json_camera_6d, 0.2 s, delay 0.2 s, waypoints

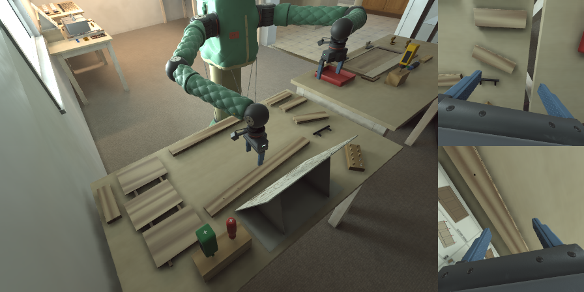R 149 40 922, 7 72 69, -43 -60 67, 80. L 555 -366 1106, 7 72 69, 92 -31 23, 110. Base. Camera 782, -7 -72 -69
{"right": {"position": [0.149, 0.040, 0.922], "rotation": [-0.898, 0.349, -0.267, -0.434, -0.605, 0.668], "gripper": 0.080}, "left": {"position": [0.555, -0.366, 1.106], "rotation": [-0.381, -0.624, 0.683, 0.922, -0.311, 0.231], "gripper": 0.110}, "base": [0.000, 0.000, 0.000]}

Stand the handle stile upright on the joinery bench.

{"right": {"position": [0.173, 0.072, 0.924], "rotation": [-0.783, 0.467, -0.410, -0.618, -0.515, 0.594], "gripper": 0.080}, "left": {"position": [0.555, -0.366, 1.107], "rotation": [-0.381, -0.623, 0.683, 0.922, -0.311, 0.231], "gripper": 0.110}, "base": [0.000, 0.000, 0.000]}
